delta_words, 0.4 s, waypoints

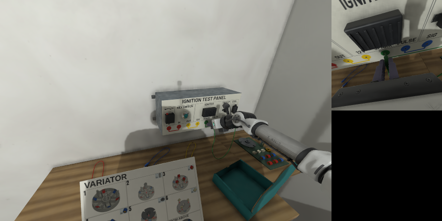R 269 348 572, -22 58 79, 96 -1 27, 12. Base. Camera 632, 0 41 91, 100 0 0

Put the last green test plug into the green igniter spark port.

R left 2 away 8 tipaway 0 close 11 B500500500
